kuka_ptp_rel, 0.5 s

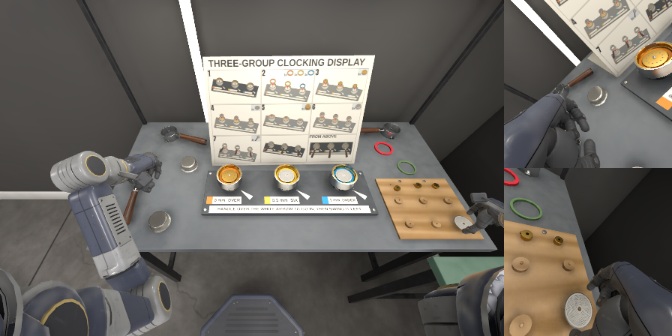R joints 98 52 -72 65 47 -50 2, 372 -676 32, 0 0 -100, 77 -64 1, 42, tips 15 7 124, 15 86 126, 6 43 74, -10 40 66, -21 39 59. L joints 17 16 9 111 19 -95 -30, 457 292 121, 1 0 -100, -98 19 -1, 4, tips 18 -33 106, 18 -61 108, 7 -43 74, -10 -40 66, -21 -39 60. Torso joints 665. Base. Head 0 53. Camera 107 -2 660, 60 0 -80, 0 -100 0

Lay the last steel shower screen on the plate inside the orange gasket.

R: PTP_REL {A1 -0.48, A2 -1.12, A3 -0.06, A4 -1.78, A5 -0.27, A6 1.83, A7 -0.96}
R: GRIP(42.4)
L: GRIP(4.7)
